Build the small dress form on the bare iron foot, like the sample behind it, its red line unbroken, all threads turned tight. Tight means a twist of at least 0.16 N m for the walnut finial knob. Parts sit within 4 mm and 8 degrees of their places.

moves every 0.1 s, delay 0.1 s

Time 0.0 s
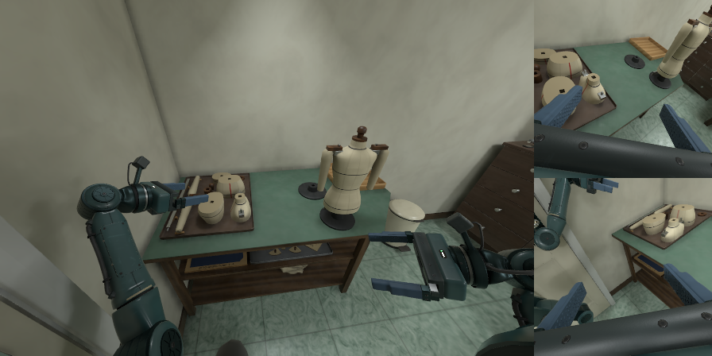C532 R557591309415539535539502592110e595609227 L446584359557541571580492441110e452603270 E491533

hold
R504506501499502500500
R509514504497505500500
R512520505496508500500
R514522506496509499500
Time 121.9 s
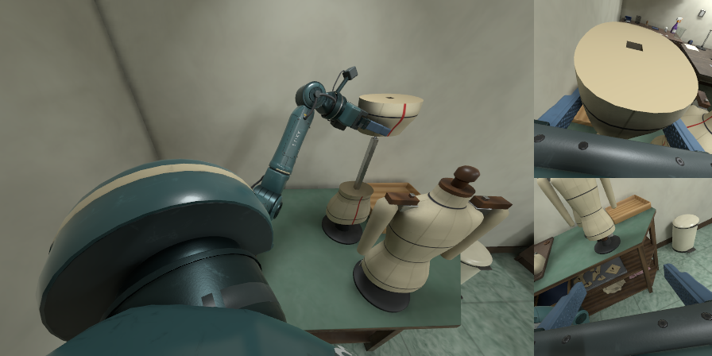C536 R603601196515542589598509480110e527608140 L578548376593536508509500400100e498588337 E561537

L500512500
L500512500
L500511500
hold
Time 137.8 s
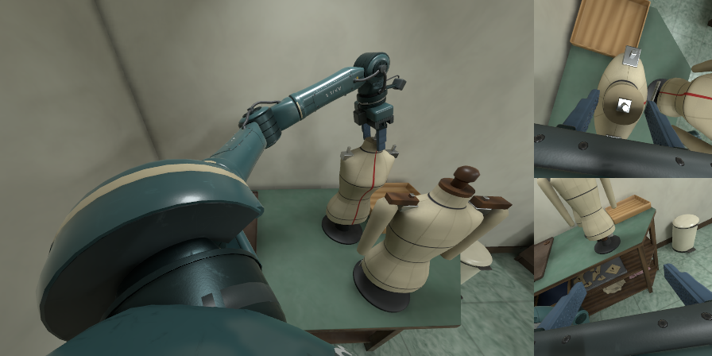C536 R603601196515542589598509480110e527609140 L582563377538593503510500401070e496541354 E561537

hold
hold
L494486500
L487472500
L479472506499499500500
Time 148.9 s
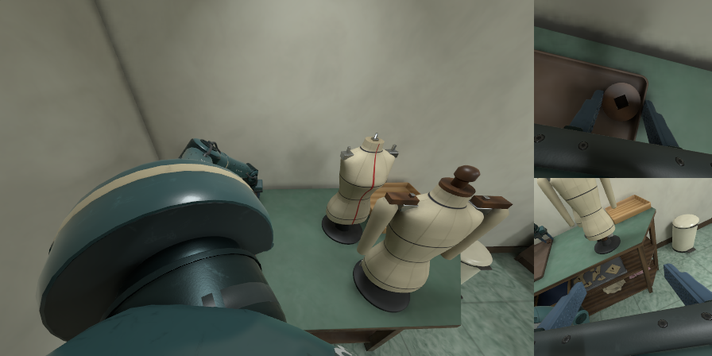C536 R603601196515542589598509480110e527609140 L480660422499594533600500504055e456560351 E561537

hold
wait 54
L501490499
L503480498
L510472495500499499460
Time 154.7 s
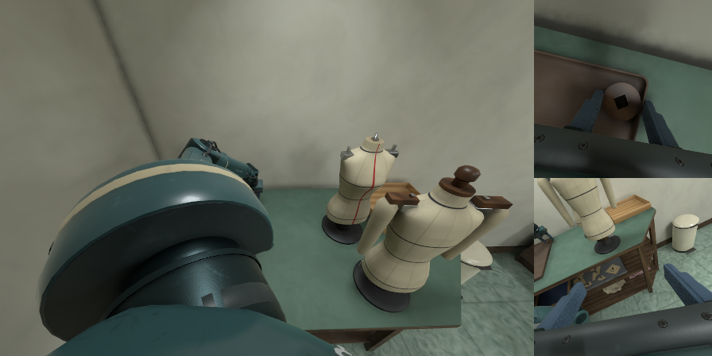C536 R603601196515542589598509480110e527608140 L481659421498594533600500504049e455559351 E561537

L520472490500499499462
L523475489
L521479490500500500500
L516484492
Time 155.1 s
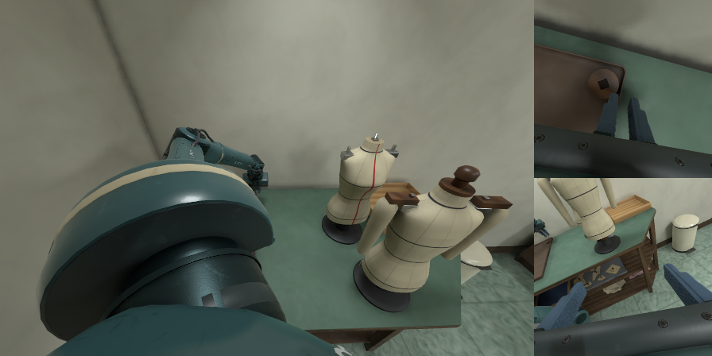C536 R603601196515542589598509480110e527609140 L488647418499594534600499506012e450552351 E561537

L512489494
L506495496
hold
hold
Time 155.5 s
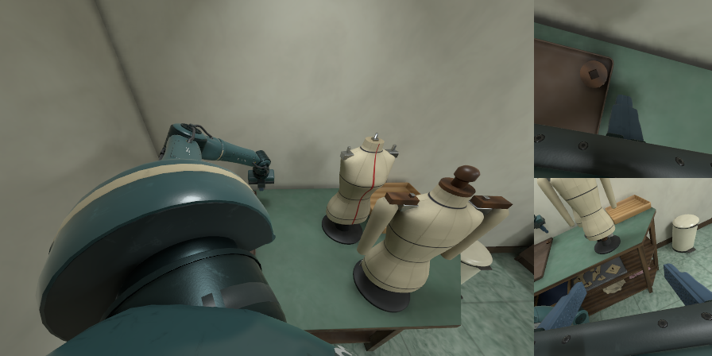C536 R603601196515542589598509480110e527609140 L493642415499594534600500506000e449550351 E561537

B501499500
B508496500
L501500500 B519490501
B526486501
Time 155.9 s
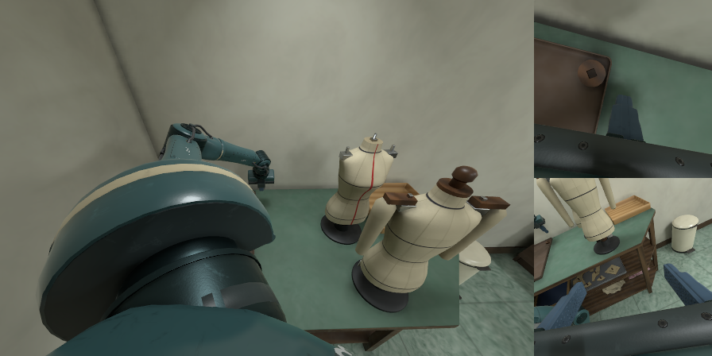C536 R604601196515542589598509480110e527609140 L494642415499594534600499506000e449550351 E561537

B524488500
hold
hold
hold
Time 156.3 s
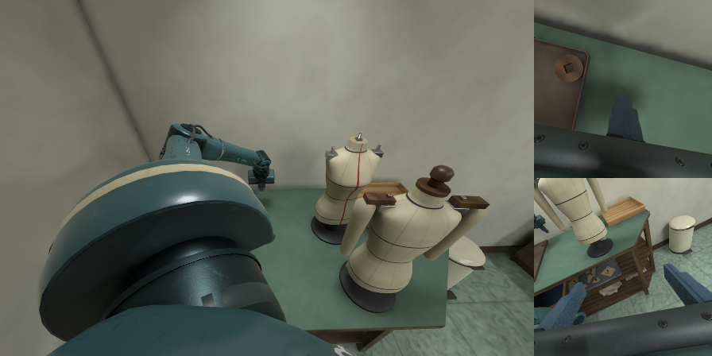C536 R603601196515542589598509480110e527608140 L493642415498594533600500506000e449550351 E561537

hold
hold
hold
hold
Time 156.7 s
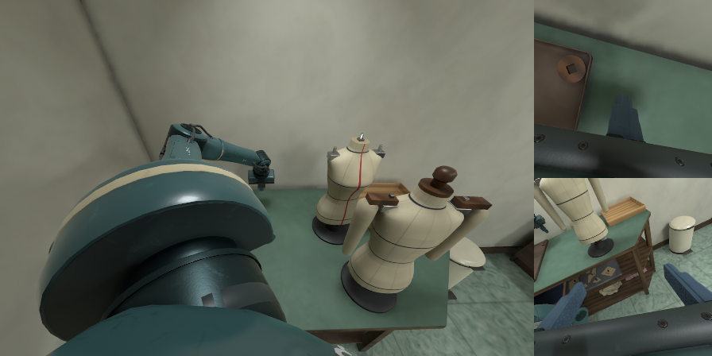C536 R603601196515542589598509480110e527609140 L493642415499594534600499506000e449550351 E561537

L514488502
L529476504500499500500
L537469503499498501500
L538466502498498501500
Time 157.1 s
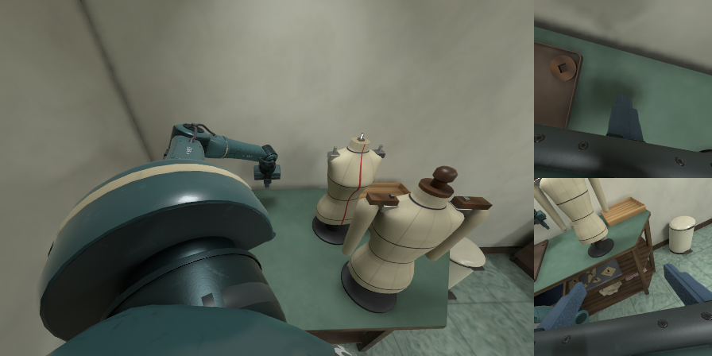C536 R603601196515542589598509480110e527609140 L501635416498594533600500507000e452551352 E561537

L537464499498499501500
L536463496499501501500
L535461494499503500500
L533460492499504500500
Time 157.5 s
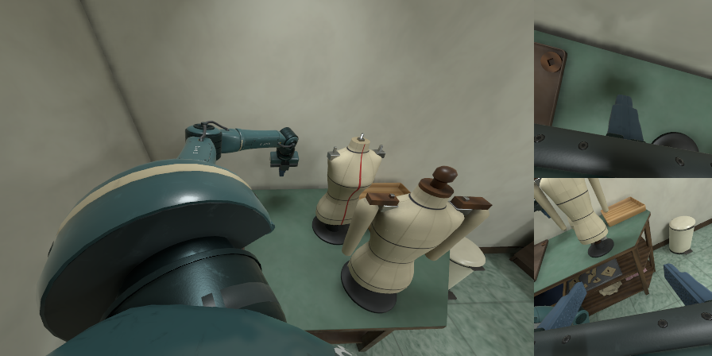C536 R603601196515542589598509480110e527609140 L518618416497595531600501506000e460551354 E561537

L531459490499504500500
L530458488499505500500
L528458486500507500500
L526457485500508500500
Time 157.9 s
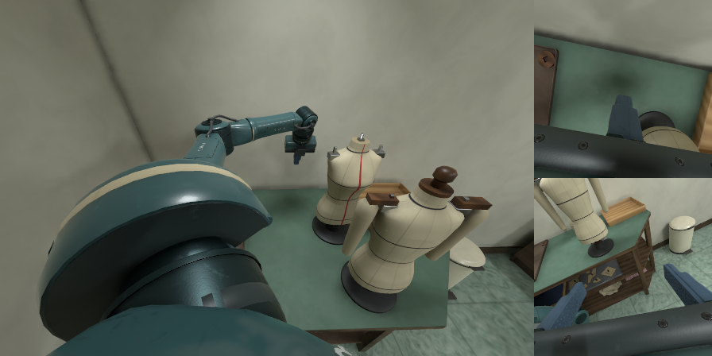C536 R603601196515542589598509480110e527609140 L532599411499595530600501499000e467549355 E561537

L525457484500509500500
L523457482501510500500e512486502
L521456481501511499500
L520455480501512499500
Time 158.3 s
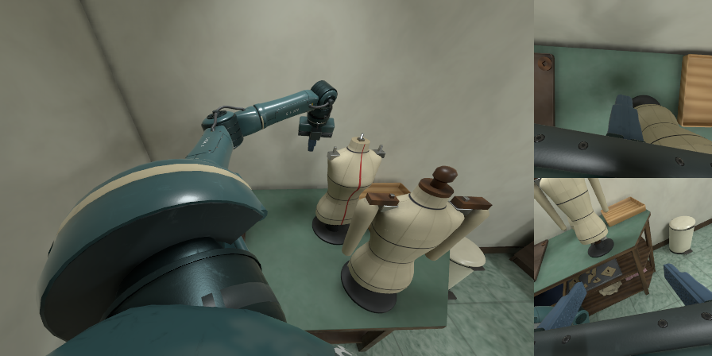C536 R603601196515542589598509480110e527608140 L542580403504595531599501484000e473544356 E561537

L519456478501514499500
L518457477501515499500
L516457476501512499500
L513459476501508499500
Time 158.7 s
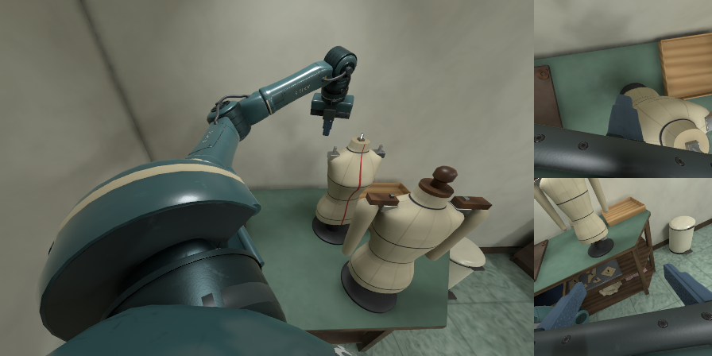C536 R603601196515542589598509480110e527609140 L551560394512594531593500463000e477539356 E561537

L510467479500504500500
L508476484
L504487492500500500500
L501496497
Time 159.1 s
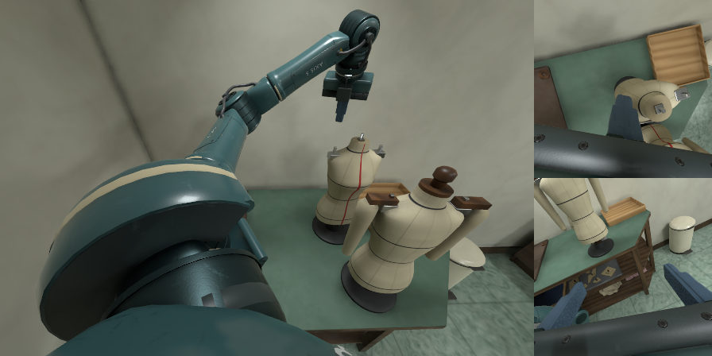C536 R603601196515542589598509480110e527609140 L555546385514594531591500458000e483533356 E561537

L500500500
hold
hold
hold
L490501504
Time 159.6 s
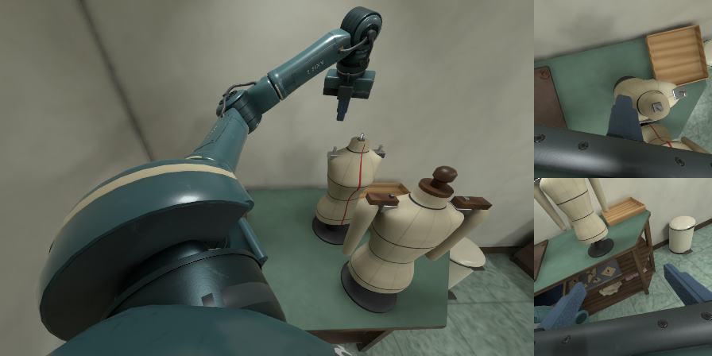C536 R603601196515542589598509480110e527608140 L555546385514594531591500458000e484533356 E561537

L481501508
L476500511
L477500510
L482500508
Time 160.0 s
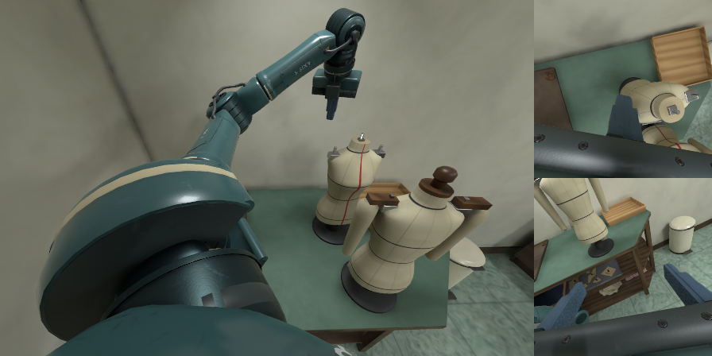C536 R603601196515542589598509480110e527608140 L547546389514594531591500458000e478534356 E561537

L487500506
L493500503
hold
hold
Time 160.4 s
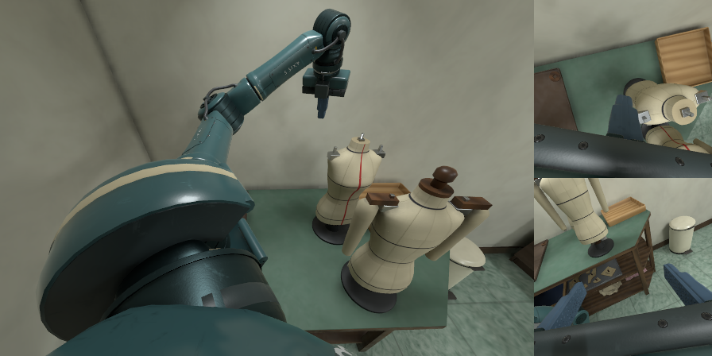C536 R603601196515542589598509480110e527608140 L542546391514594531591500458000e473535356 E561537

L500501500
R500505500e500505500 L500505500e499503500
R500513500e500513500 L500513500e499511500
R500520500e499519500 L500520500e500519500
R500524500e498521501 L500524500e499522500
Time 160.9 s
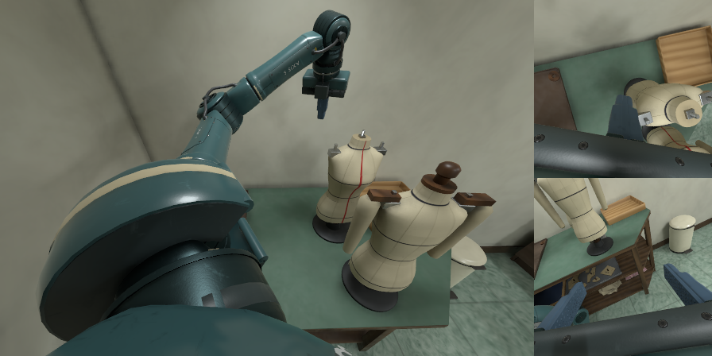C536 R603601196515542589598509480110e527607140 L542547391514594531591500458000e473533356 E561537

R500524500e499521501 L500523500e499522500
R500522500e500521500 L500521500e500521500
R500517500e502520499 L500517500e502519500
R500509500e503515498 L500510500e503513500
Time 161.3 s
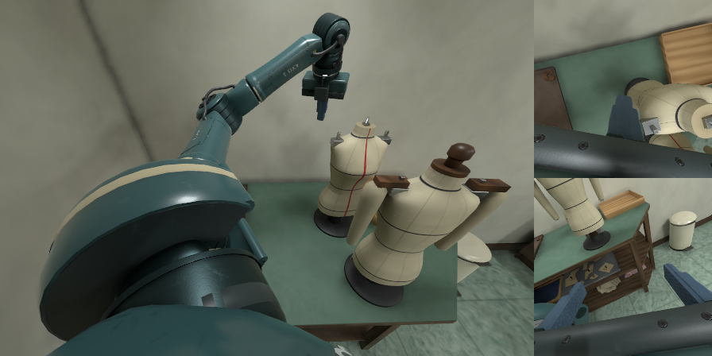C536 R603602196515542589598509480110e527607141 L542548391514594531591500458000e472534356 E561537

hold
R500500500
L500500500
hold
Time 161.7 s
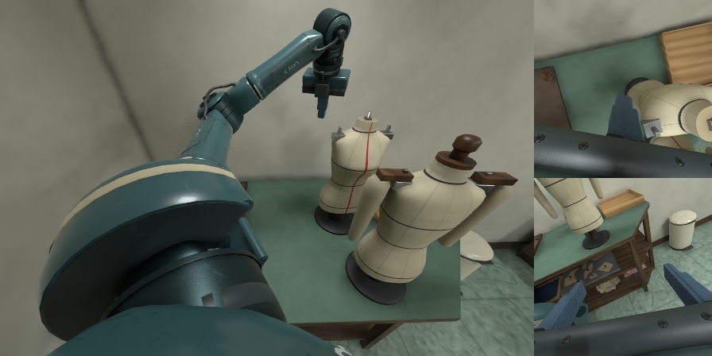C536 R603601196515542589598509480110e528608140 L542546391514594531591500458000e473534356 E561537

L500501500500500500540
L496510503500500500540
L490526508500500500540
L483539512497501501540
L478545513494502503540
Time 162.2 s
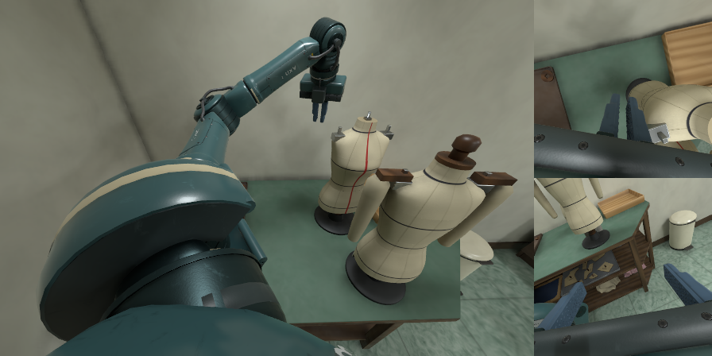C536 R603601196515542589598509480110e527608140 L540552392514594531591500458016e469536356 E561537

L476546511490503505533
L474546510487504506500
L472544511487505506500
L470543512489505505500
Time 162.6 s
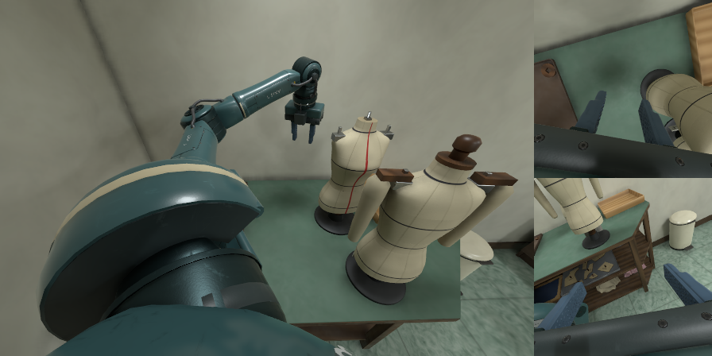C536 R603601196515542589598509480110e527608140 L530572397509598516589500454052e461541355 E561537

L469542511491506504500
L467541512494506503500
L466540513496506501500
L465539514498506500500
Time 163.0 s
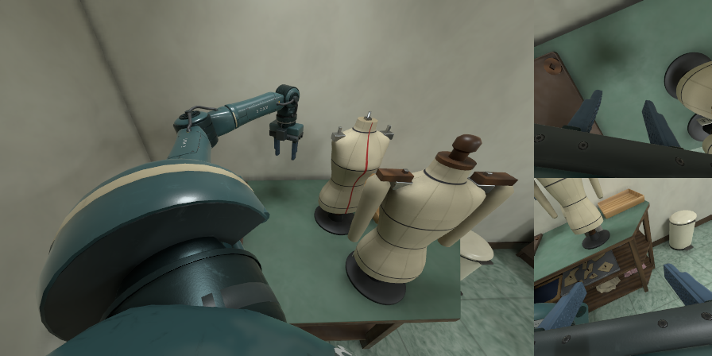C536 R603601196515542589598509480110e527608140 L516591402503600502585498447058e456544353 E561537

L464537514500507499500
L463536513502507498500
L462534514504508497500
L461533515506509496500
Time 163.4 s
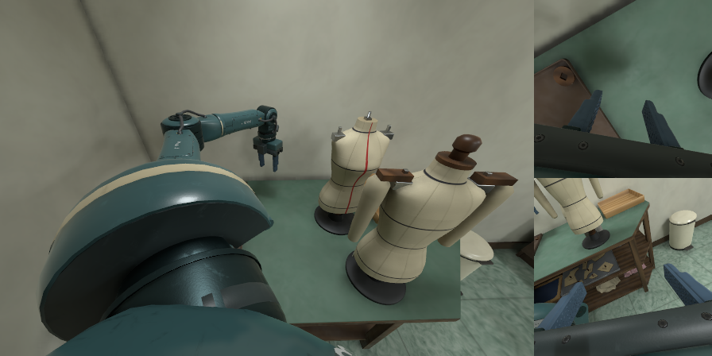C536 R603601196515542589598509480110e527608140 L499608408505600500579496438058e449545351 E561537

L461531515508509494500
L461528515510509492500
L459526515510508492500
L458525514507505495500
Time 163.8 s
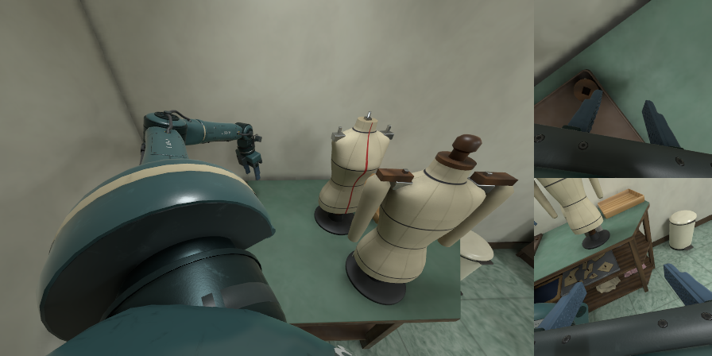C536 R603601196515542589598509480110e527608140 L482622415515598510569497428058e440542347 E561537

L462521511504502498500
L470517508
L481510505
L493504502
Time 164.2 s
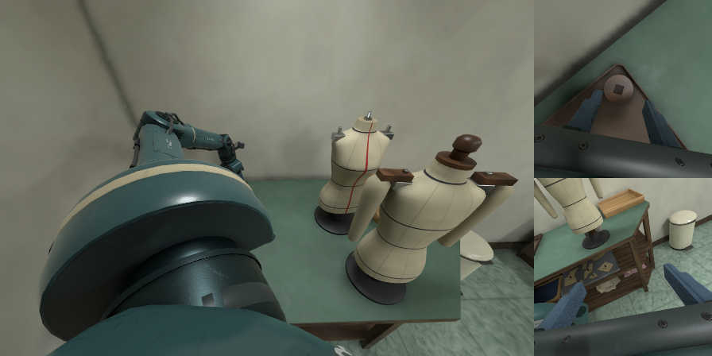C536 R603601196515542589598509480110e527608140 L465632420520597517566499425058e439542346 E561537

hold
hold
L500500500
hold
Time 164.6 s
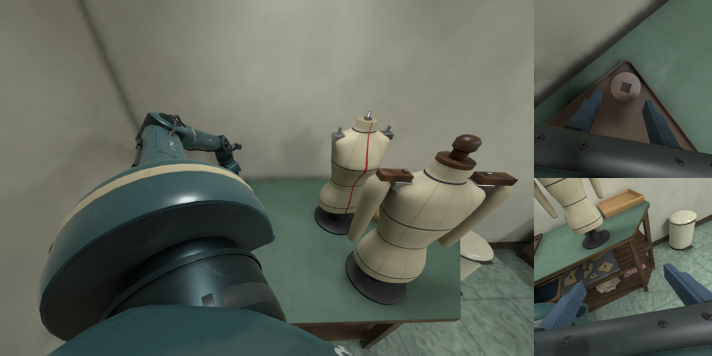C536 R603601196515542589598509480110e527608140 L463633420520597517566499425058e440543347 E561537

L502508500500501500500
L504519498
L505525499500501500500
L505523502500501500500
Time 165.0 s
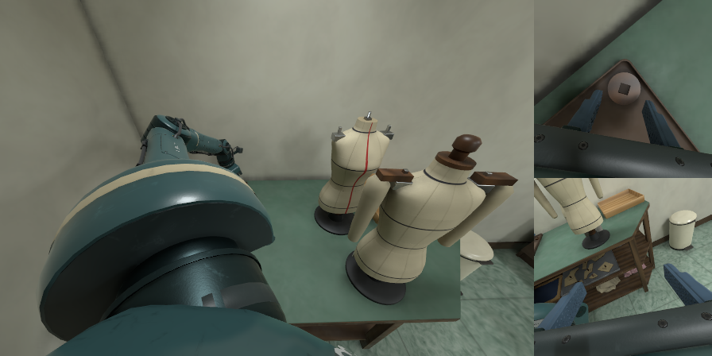C536 R603601196515542589598509480110e527608140 L464638420520597516565499424058e441545348 E561537

L504519503
L503515503
L502510502
hold
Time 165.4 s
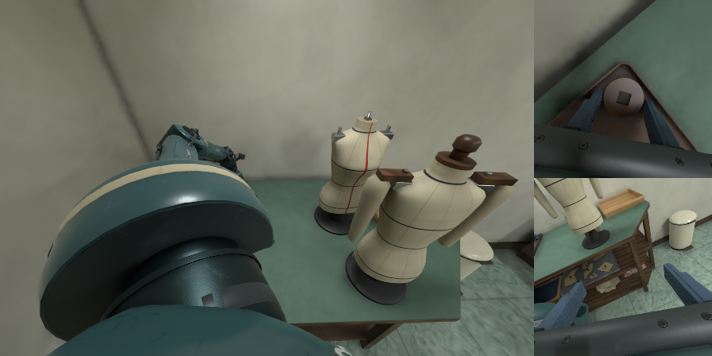C536 R603601196515542589598509480110e527608140 L466646421520597516565499424058e447551350 E561537

hold
hold
L501503500
L501504501
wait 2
